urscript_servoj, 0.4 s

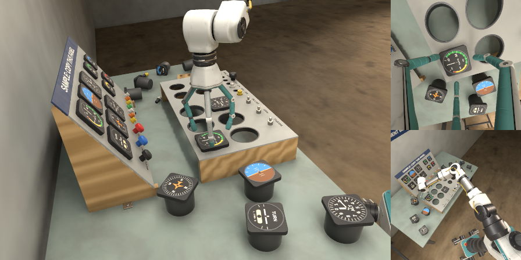R joints 28 91 -57 84 95 -60 -85, 348 -727 923, 1 2 -100, 23 97 3, 97, tips 0 -54 198, 46 30 199, -48 30 200. Torso joints 510. Base. Camera 1049 -498 1392, -79 -31 -53, -32 94 -8
servoj([0.4974, 1.5869, -1.0027, 1.4679, 1.6642, -1.0553, -1.4801])
rq_move(113)
set_thumb([0.000, -0.054, 0.198])
set_index([0.046, 0.030, 0.199])
set_middle([-0.048, 0.030, 0.200])
set_torso([0.510])
set_base([0.000, 0.000, 0.0000])

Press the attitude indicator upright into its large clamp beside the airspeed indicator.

servoj([0.5123, 1.5874, -0.9745, 1.5975, 1.5853, -1.0968, -0.9556])
rq_move(101)
set_thumb([0.000, -0.060, 0.199])
set_index([0.050, 0.030, 0.199])
set_middle([-0.052, 0.030, 0.199])
set_base([0.000, 0.000, -0.0001])
